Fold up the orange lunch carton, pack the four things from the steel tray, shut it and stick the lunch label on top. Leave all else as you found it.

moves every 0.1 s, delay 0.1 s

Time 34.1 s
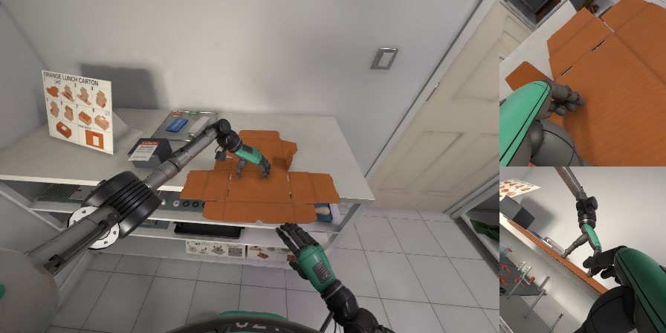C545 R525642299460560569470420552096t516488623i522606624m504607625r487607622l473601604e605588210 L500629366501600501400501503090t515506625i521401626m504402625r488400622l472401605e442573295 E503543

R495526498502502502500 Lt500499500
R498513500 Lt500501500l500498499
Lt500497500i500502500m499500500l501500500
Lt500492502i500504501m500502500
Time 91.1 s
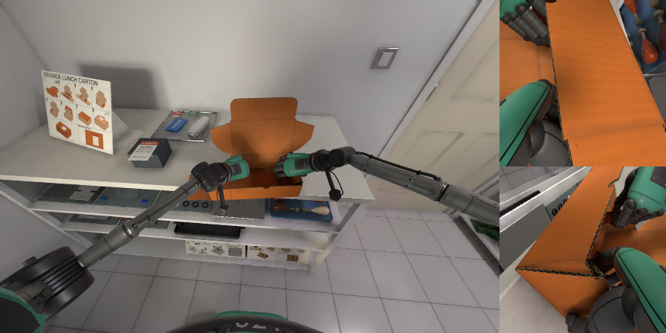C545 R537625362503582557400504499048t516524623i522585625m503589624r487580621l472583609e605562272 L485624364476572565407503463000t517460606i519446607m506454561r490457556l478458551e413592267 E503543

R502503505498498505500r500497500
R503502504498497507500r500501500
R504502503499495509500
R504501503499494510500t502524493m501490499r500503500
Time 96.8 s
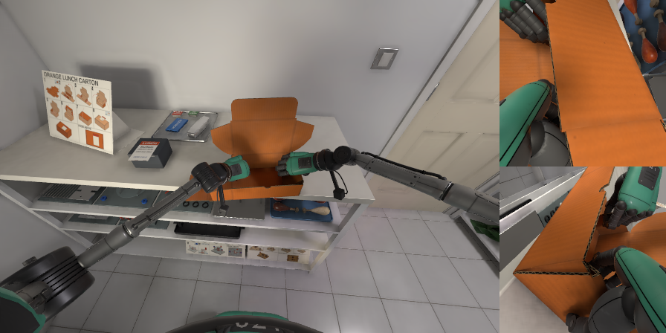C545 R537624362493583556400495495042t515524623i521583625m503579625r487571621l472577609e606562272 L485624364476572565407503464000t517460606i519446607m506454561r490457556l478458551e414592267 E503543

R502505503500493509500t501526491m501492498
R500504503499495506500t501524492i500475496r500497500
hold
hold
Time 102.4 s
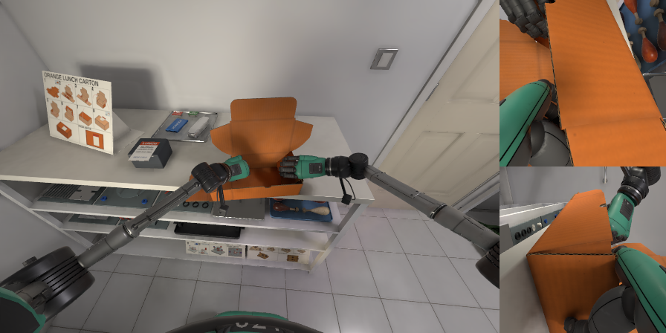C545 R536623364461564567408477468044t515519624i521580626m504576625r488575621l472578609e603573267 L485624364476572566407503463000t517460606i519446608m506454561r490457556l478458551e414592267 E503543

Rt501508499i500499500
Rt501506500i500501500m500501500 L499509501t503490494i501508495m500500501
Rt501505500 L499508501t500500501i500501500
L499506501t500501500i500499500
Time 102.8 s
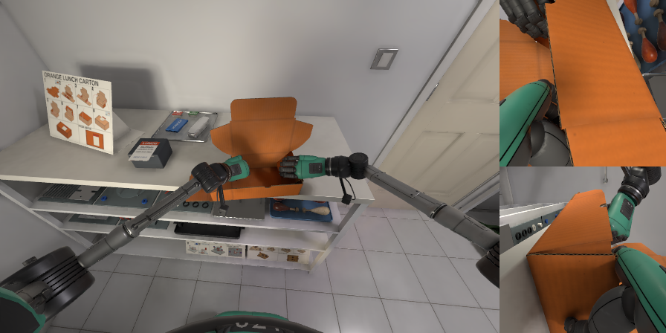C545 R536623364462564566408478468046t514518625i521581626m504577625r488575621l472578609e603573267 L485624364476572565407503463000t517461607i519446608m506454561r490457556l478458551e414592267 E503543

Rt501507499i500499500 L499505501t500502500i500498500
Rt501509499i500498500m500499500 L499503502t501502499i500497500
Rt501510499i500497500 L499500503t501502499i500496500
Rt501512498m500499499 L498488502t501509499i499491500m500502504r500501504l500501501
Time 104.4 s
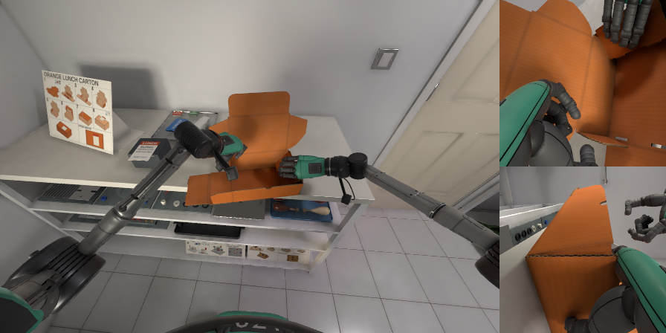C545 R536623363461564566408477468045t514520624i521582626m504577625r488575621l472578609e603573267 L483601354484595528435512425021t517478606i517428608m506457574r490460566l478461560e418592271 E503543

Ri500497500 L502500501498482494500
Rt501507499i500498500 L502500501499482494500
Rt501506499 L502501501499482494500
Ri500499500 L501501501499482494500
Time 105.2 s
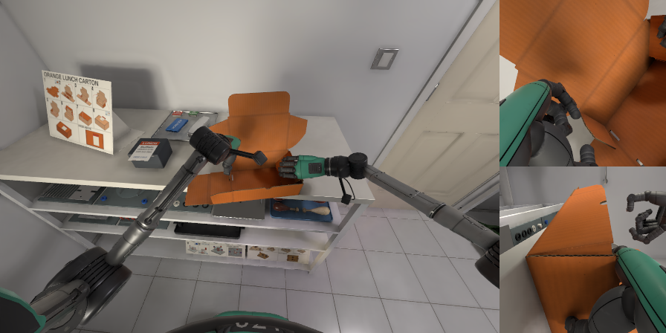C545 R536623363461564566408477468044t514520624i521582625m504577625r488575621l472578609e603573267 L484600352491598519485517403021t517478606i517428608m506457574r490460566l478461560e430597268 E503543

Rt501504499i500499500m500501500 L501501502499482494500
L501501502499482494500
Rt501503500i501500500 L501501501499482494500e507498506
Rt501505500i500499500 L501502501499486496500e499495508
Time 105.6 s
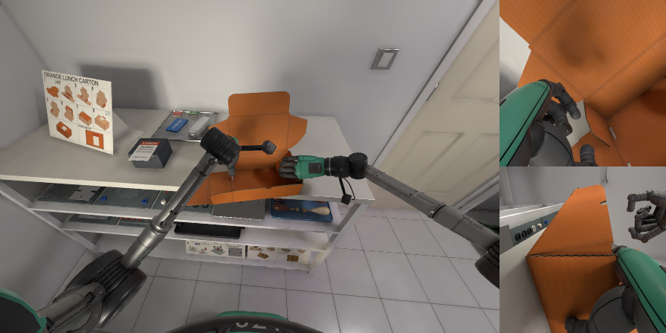C545 R536623363461564566408477468045t514519624i521582625m504577625r488575621l472578609e603573267 L485601352496599516510516402021t517478606i517428608m506457574r490460566l478461560e435599268 E503543

Rt501509499i500497500m500499500 L500501502
hold
L501501502
Rt501506499i500499500
Rt501504499
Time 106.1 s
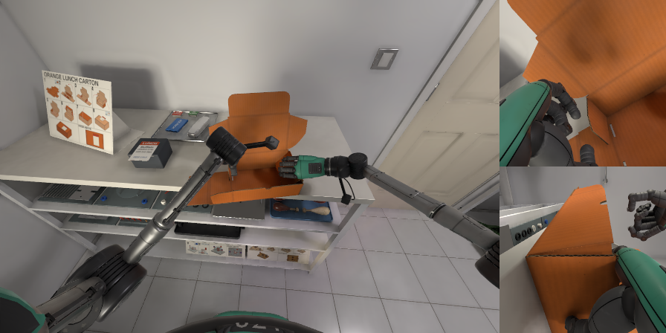C545 R536623363461564566408477468044t514520624i521581625m504576625r488575621l472578609e603573267 L485601351497599515519516403021t517478606i517428608m506457574r490460566l478461560e435598270 E503543

Rt501503500i501500500m500501500
Rt501503500
Rt501504500 L501501503
Rt501506499i500499500
Ri500498500m500499500
hold
Rt501507499 L500501502
Lt500504505i499493504m500499505r500500501
Lt501519513i499474507m499488524r499498514l501500505
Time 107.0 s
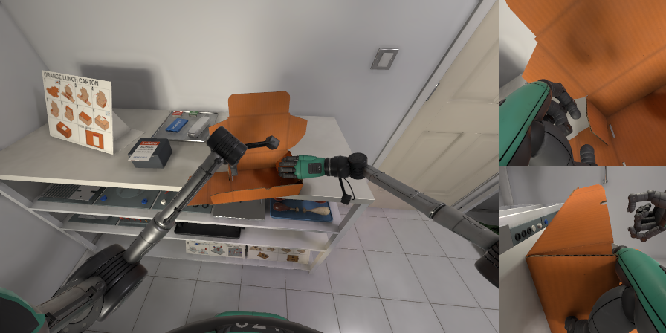C545 R536623363461564566408477468044t514520624i521582625m504576625r488575621l472578609e603573267 L485601352497599515519516403021t517478606i517428608m506457574r490460566l478461560e435597270 E503543

Lt500537512i502456503m497454540r497475542l499493530
Lt497549498i504456497m498423529r495435545l494459545
Lt496539489i505469492m499426508r499419524l489422524
Lt496521488i503485494l491423494
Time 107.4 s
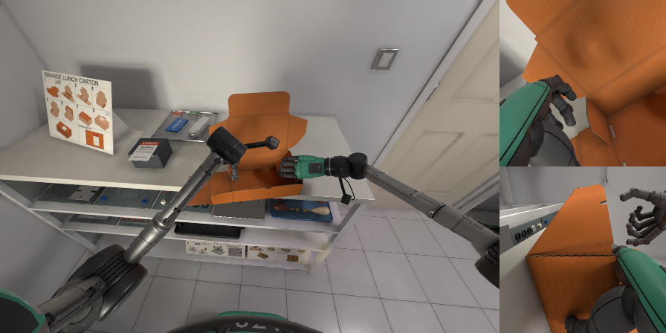C545 R536623363461564566408477468044t514520624i521582625m504576625r488575621l472578609e603573267 L485601352497599515519516403096t516523617i519380612m504398617r486419615l474440602e435597270 E503543

Lt500508492l497458482
Lr500487493l502489490
Rt501506499 L500503502499500499500t502497503i501503503m500503503r500498501l503500500
L498514499497499496500t501496504i501506505m500505504
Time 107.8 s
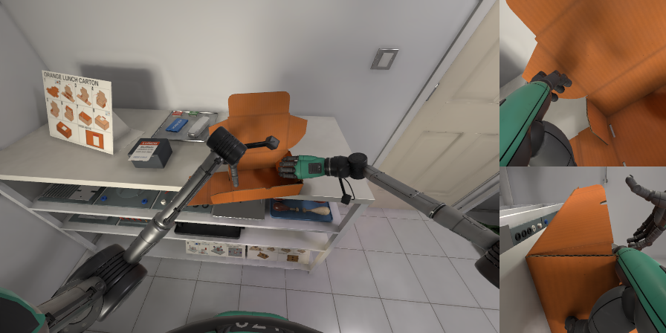C545 R536623363461564566408477468044t514520624i521582625m504576625r488575621l472578609e603573267 L485601352497599515519516403096t515536607i521370607m504370609r488373607l470380589e435598270 E503543

Rt501505500i500499500 L496526496496497493500t500496504i500506505m500505505
Rm500501500 L496528496497498494500t500497501i500502501m500501500
L498524499498499497500t500491505i500504502m500503501
Rt501504499 L499520501t500498501i500501500m500501500
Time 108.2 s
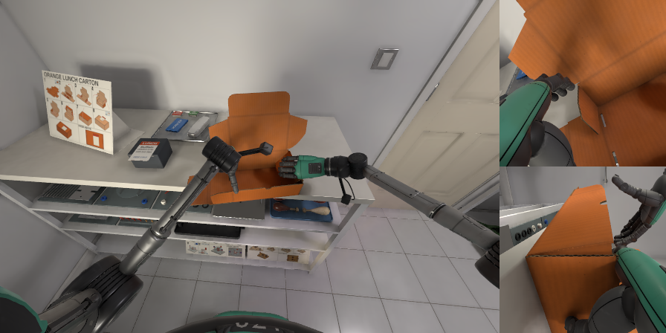C545 R536623363461564566408477468045t514520625i521582625m504577625r488575621l472578609e603573267 L484610349504599511522510403096t515531611i521376612m504375613r488376610l471380590e434601264 E503543

Rt501503499i499500500 L500517502t500495503i500504503m500503502
L501510502t500489505i500508504m500505502
Rt501505500i500499500 L501504502t500484508i499510505m500506503r500506504l501504504
Rt501510499i501496500m500498500 Lt500492504i500504502m500502501
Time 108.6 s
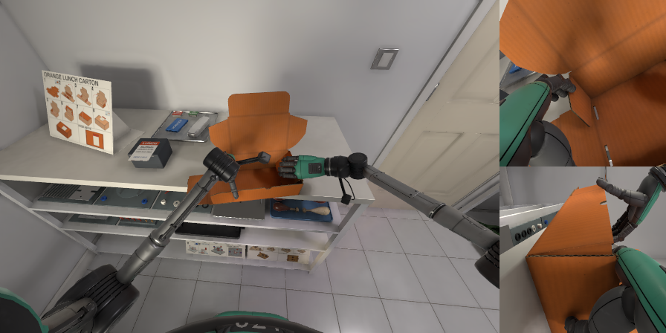C545 R536623363461564566408477468046t514519624i520582625m504577625r488575621l472578609e603573267 L484615349504599511523509403096t515524615i521383616m504379615r488376611l471380590e433601262 E503543

Rt501513498i501495500m500498499 L500503503t500500501i500498500r500506504l500505504
Rt501512498 Lt500506497m500499501r500504503l500504503
Rt501509499i500498500 Lt500504498i500499500m500501502r500504503l500504503
Rt501506499i500499500m500501500 Lt500500499i500501501m500502502
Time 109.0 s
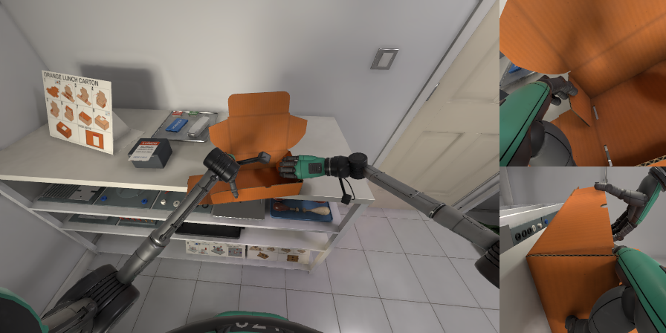C545 R536623363461564566408477468042t514521624i521580626m504575625r488575621l472578609e603573267 L484615349504599511523509403096t515521617i521383617m504380616r488383615l472386595e433602262 E503543

Rt501504500i500501500m500502501 Lt500502499i500497498m500498498r500493495l499493494
Rt501503500 L500501502500500498500t500504498i500495497r500491493
R498509501t501502500i500501500 L500502502500500494500m500496498
R498507501m500501500 L499504502500500490500t500505498i500496498m500497499
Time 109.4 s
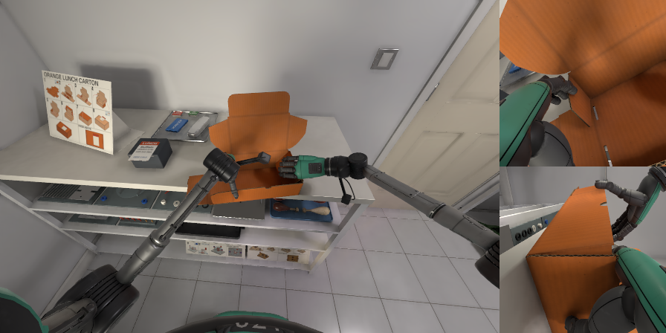C545 R536623363461564566408477468044t514520625i521582626m504577625r488575621l472578609e603573267 L484615349505599511523509403096t515524616i521381615m504379615r488379613l471382591e433602262 E503543

R498505501t501502500 L498505502499501488500t500504498
R498503501 L499504502499501489500e492502492
Rt500505499i500498500m500499500 L499503501500500494500
Rt500508499i500497500
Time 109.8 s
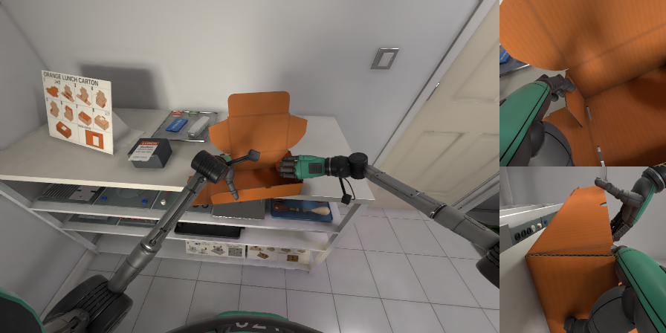C545 R536622363461563567408478467046t516519625i521583626m504578625r488575621l472578609e603573266 L484617349522597510523505403096t516530613i521377613m504376614r488376610l471380590e430603257 E503543

Rt499509498i500496499 L500501501
Rt499509498 Lt498500500
Rt499508499i500497500m500499500r500499500l500499500
Rt499507499i500499500
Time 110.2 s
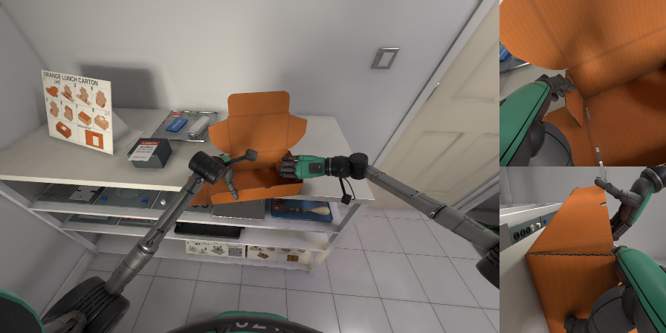C545 R536622363461563567408478467044t516520624i521581625m504576625r488575621l472577609e603573266 L484617349522597511523505403096t515530613i521377613m504376614r488376610l471380590e430603257 E503543

Rt498505500 L500501501500500497500
Rt498504499i500500501m500501500 L500502501500501491500
Rt498503499 L499502501501501486500
L499502501502501483500
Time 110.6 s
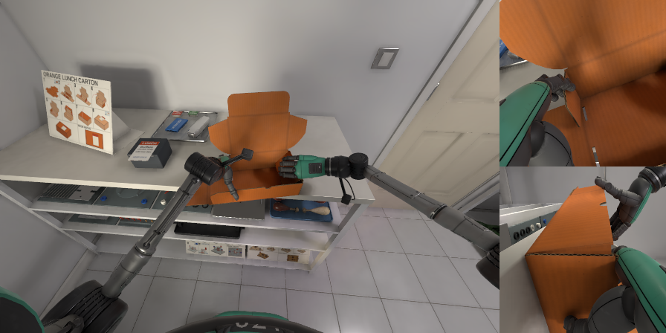C545 R536622363461563567408477467044t515520625i521582626m504576625r488574621l472577609e603573266 L484617349530595511523504403096t515530613i521377613m503376614r488376610l471380590e429603256 E503543

Ri500499500 L499502501501500485500t499500499m501501500
Rt499508499i500497499m500499500 L499502501500500492500
Rt499513498i500495499m500497499 Lt499499500
Rt499514498i500495499 Lm502502501
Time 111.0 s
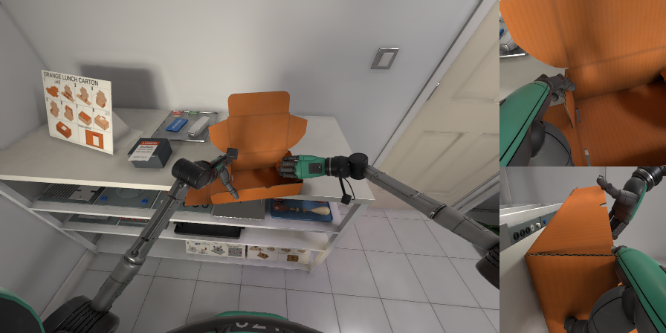C545 R536622363461563567408477467044t515520624i521581626m504576625r488574621l472577609e603573266 L485617349545588512523502403096t515531611i523377613m503376613r488376610l471380590e428605250 E503543

Rt499511499i500497500m500499500 Li498500499
Rt499507499i500499500 Li497501499
Rt499506499m500501500
Rt499504499i501500500m500501500 L500503502499501498500t499498501m503503502
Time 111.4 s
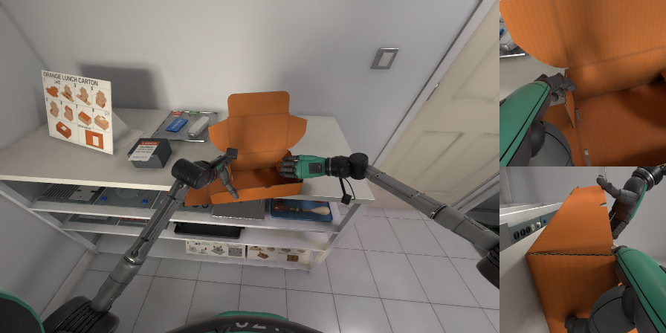C545 R536622363461563567408478468042t515521625i521581625m504575625r488574621l472577609e603573266 L484617349545588512523502403096t515531612i522378613m503376613r488376610l471380590e427605250 E503543

Rt499503499 L500504502499502495500i497499500
Ri500501500m500501501 L500506501498502493500
Rt499503500 L500508501498502492500i496499500m504503502
Rm500501500 L500508501497502494500i495499499
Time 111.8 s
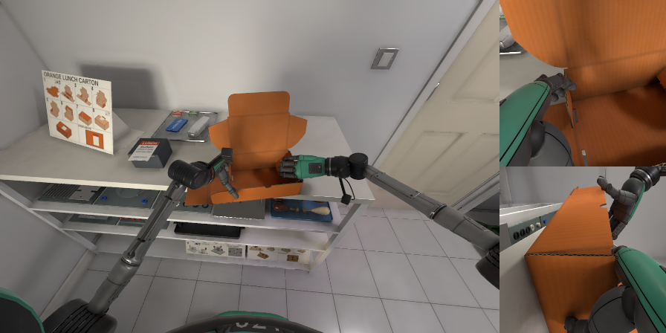C545 R536622363461563567408478467044t515519624i521582625m504576625r488574621l472577609e603573267 L485617349552585512522500402096t515530612i524378613m502375613r488376610l471380590e427605249 E503543

Rt499504500i500499500 L500508502497502497500t499499500i494499499m505504502
Lt499500500i493500500m506505503
L501507502497501499500i492500500m506506503
Lt498500500
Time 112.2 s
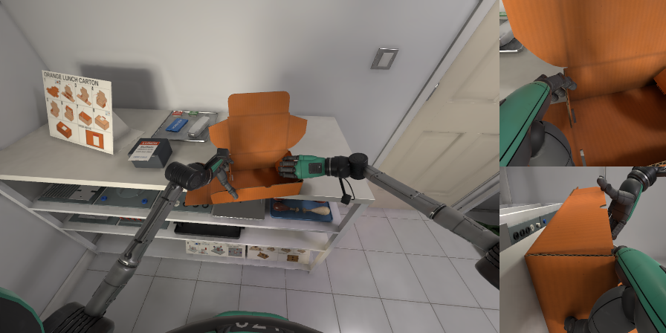C545 R536622364461563567408477467045t515519625i521582625m504577625r488574621l472577609e603574267 L485617350554583511521500402096t515531611i524377613m502375613r488376610l471380590e426605248 E503543

Lt498501499i491500499m507506503
L502508501i490500499
Lt499501499m508507503
Li489500499
L502507501
Lt500501500i488500499m509508503
hold
Li487500499
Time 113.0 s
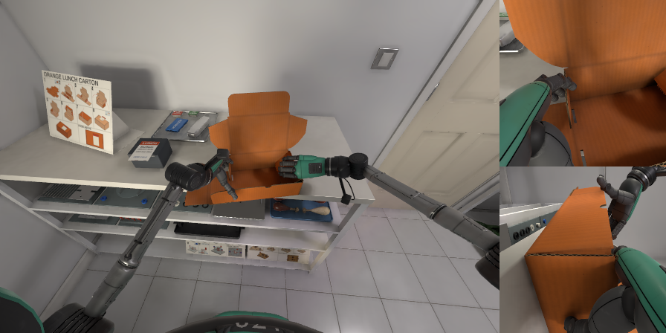C545 R536622363461563567408477467045t515519625i521582625m504577625r488574621l472577609e603574267 L485617350554583512521500402096t513533610i524377613m502375613r488376610l471380590e426605248 E503543

Lm510509504
Lt501500499i487501499
Li487501499m511510504
Lt501499501i486501499
Lt501498502i486501498
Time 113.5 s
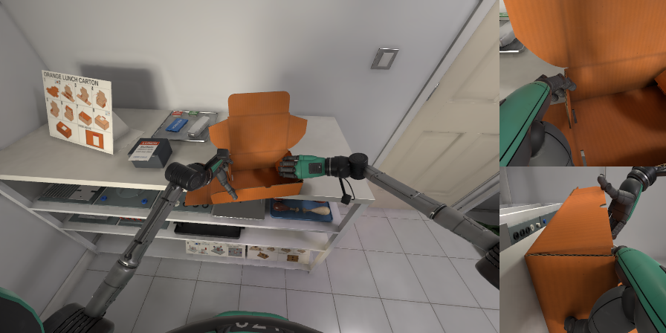C545 R536622363461563567408477467045t515519625i521582625m504577625r488574621l472577609e603574267 L485617350554583512521501402096t514534609i523377613m502375614r488376610l471380590e426605248 E503543

Lt501497502m512511503
Li485501498
Lm513511504
Rt499504499 Lm513512504
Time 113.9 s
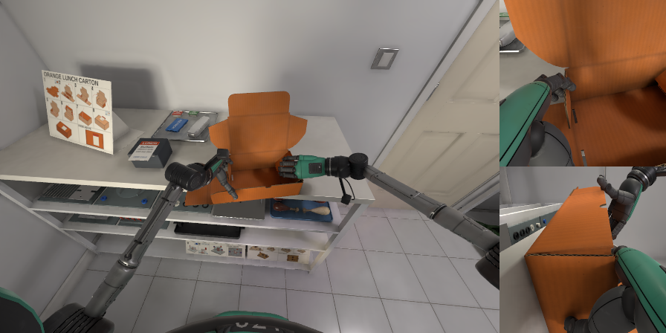C545 R536622363461563567408478467045t515519625i521582625m504577625r488574621l472577609e603574267 L484617350554583512521500402096t515532610i522378613m502375613r488376610l471380590e426605248 E503543

Lm514512504
Lt499499501i485500498m514513504
Rt499507499i500498500m500499500
Rt499510499i500497500m500498500 Li484500499m515514505
Ri500496500
Rt499508499i500497500
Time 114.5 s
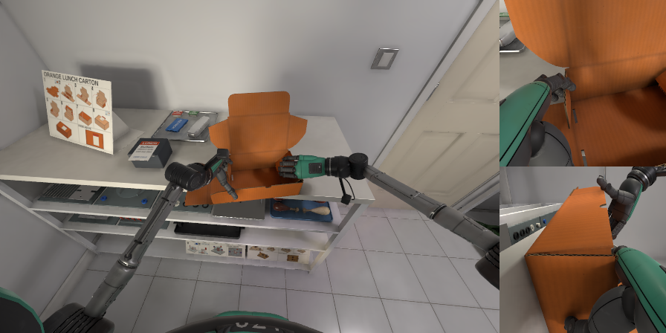C545 R536622363461563567408478467043t515520624i521581625m504575625r488574621l472577609e603574267 L484617350554583512521500402096t515532611i522377613m502375614r488376610l471380590e426605248 E503543

Rt499506499i500499500m500501500 Li483501498m516514504
Rt499505499 Li483501497
Rt499504499i500501500 Lm516515504
Rt499503499m500501500 Lt500501500m517515504
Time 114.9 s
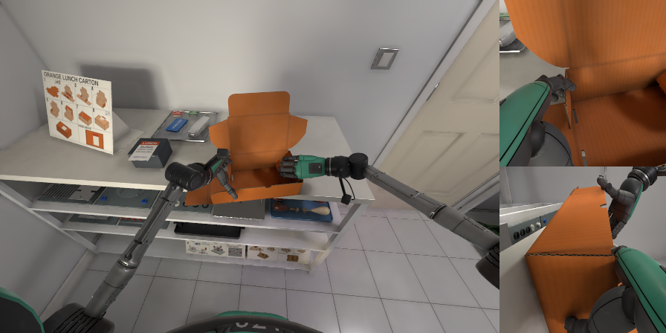C545 R536622363461563567408478467044t515520624i521581626m504576625r488574621l472577609e603573267 L484617350554583512522501402096t514532611i522378614m502376614r488376610l471380590e426605248 E503543

Li482500497
hold
Rt500507499i500498500m500499500 Lt500500499m518516503
Rt500510499i500497500 Lt500498500
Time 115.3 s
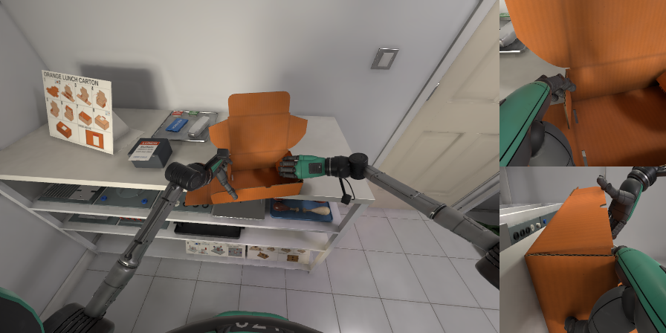C545 R536622363461563567408478467045t515519624i521582626m504577625r488574621l472577609e603574267 L484617350554583513522501402096t515533611i522378614m502376614r488376610l471380590e426605248 E503543

Rt500511499i500496500m500498500 Lt500497501i482500496
Rt500509499i500497500m500499500 Lt500496502i482499496
Rt499507499i500499500 Lm519517504
Rt499505499m500501500 Lt500497502m520517504
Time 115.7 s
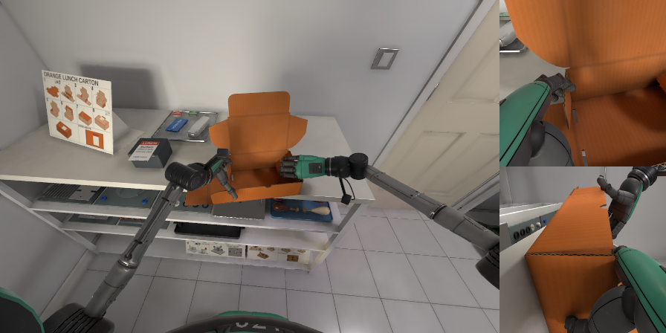C545 R536622363461563567408478467042t515520624i521580626m504575625r488574621l472577609e603574267 L484617350554583512522500402096t515531611i522378613m502375613r488376610l471380590e426605248 E503543

Rt499504499i500501500 Lt500499501i481499496m520518504
Rt499503500
Rm500501500 Lt500501500
Rt500503500
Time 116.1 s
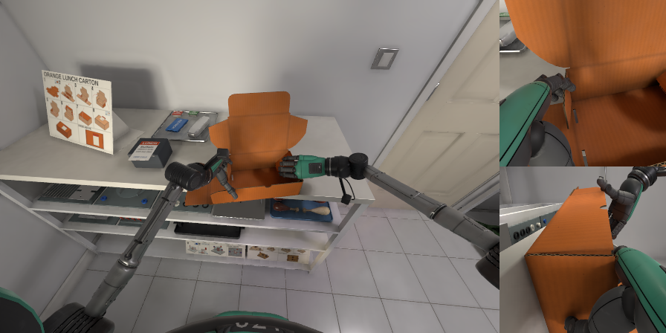C545 R536622363461563567408478467045t515519625i521582626m504576625r488574621l472577609e603574267 L484617350554583512522500402096t515531612i521378613m501375613r488376610l471380590e426605248 E503543

Lt499502499i481498496m520519504
Lt499500500
Lt500499501
Lt501498502m519519505
Lm519520505
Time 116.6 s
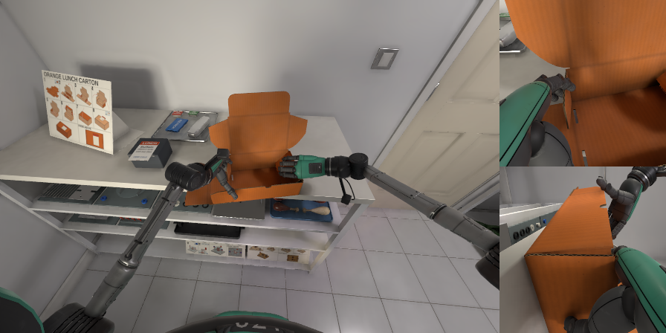C545 R536622363461563567408478467045t515519625i521582626m504576625r488574621l472577609e603574267 L484617350554583513522501402096t515530612i521377613m501375614r488376610l471380590e426605248 E503543

hold
Lt500499500
hold
Li480499496
Lm519521505
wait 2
L504508500t500498501i480499495
Lm519521505
L504508499m519522505
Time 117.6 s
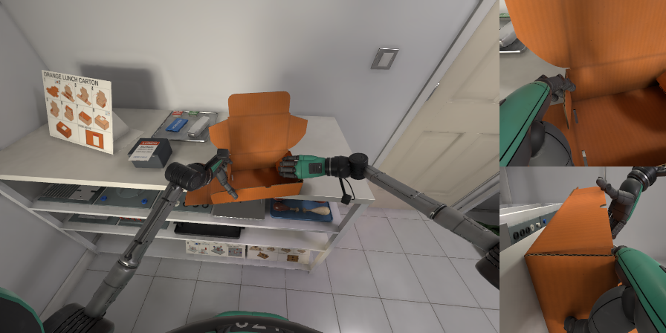C545 R536622363461563567408478467045t515519625i521582626m504576625r488574621l472577609e603574267 L484617350554583513522501402096t515530612i521378613m501376614r488376610l471380590e426605248 E503543

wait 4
Lt500500499m519523505
Li479497494
Lt500501500
Lt500500501
Lm518524505
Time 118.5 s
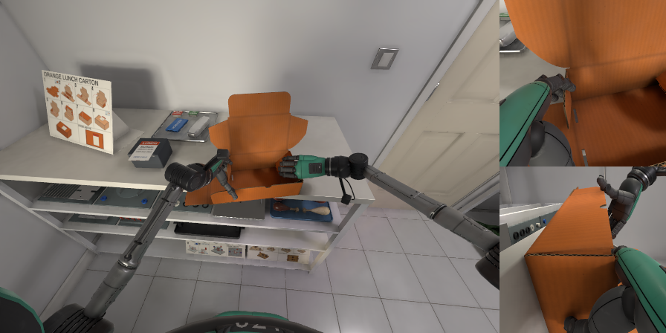C545 R536622363461563567408478467045t515519625i521582626m504577625r488574621l472577609e603574267 L484617349554583512522501402096t515531611i521378614m501375614r488376610l471380590e426605248 E503543

L506508500496499498500
L509508500496494498500t500499501
L512508500495490498500
L513507500495488498500e517503500
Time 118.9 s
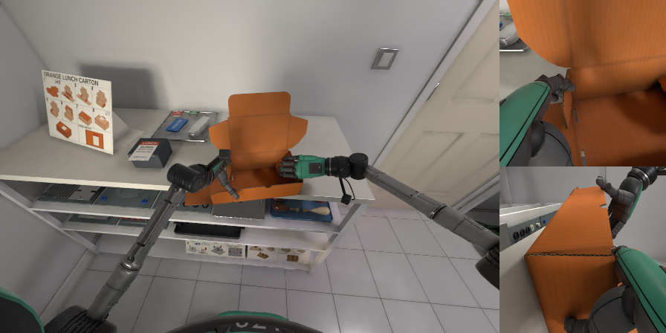C545 R536622363461563567408478467045t515519625i521582626m504577625r488574621l472577609e603574267 L485617350553583516527501404096t515531612i521378613m502375614r488376610l471380590e429606247 E503543

L513508500495488497500t500499501m518525505e510501503
L512508500495488497500i480496493e505499506
L512508500495489497500t501499500m518526505e504499509
L512508500495489497500t501499500i481494492e503498510
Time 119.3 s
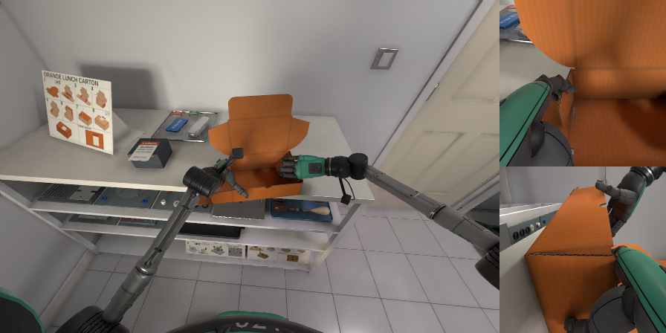C545 R536622363461563567408478467045t515519625i521582626m504577625r488574621l472577609e603574267 L489617350550583526547499412096t514530613i519380615m502375614r488376610l471380590e433606248 E503543

L511508500495489497500m517527505e503498511
L510508501495489497500i483492491e504497512
L508508499495492497500t501498501i483491491m516528505e503498509
Rt499504499 Li482491491m515529506
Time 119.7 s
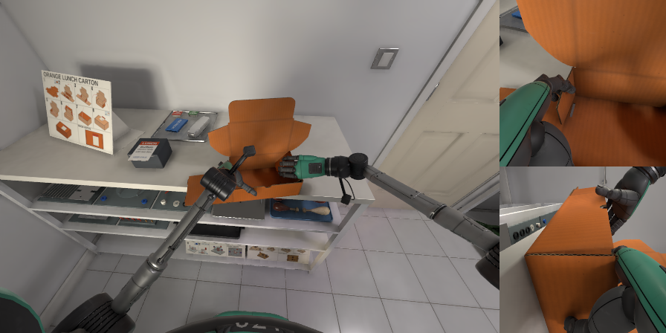C545 R536622363461563567408477467045t515519625i521582626m504577625r488574621l472577609e603574266 L493618350546583532561497421096t515530612i520380614m504373613r488376610l471380590e434605253 E503543

Lm515530506
L502507499i481492491m514532506
Rt499506499i501498500m500499500 L502507499497499497500t501499500i481492490
Rt499508499i501497500 Lm513533506
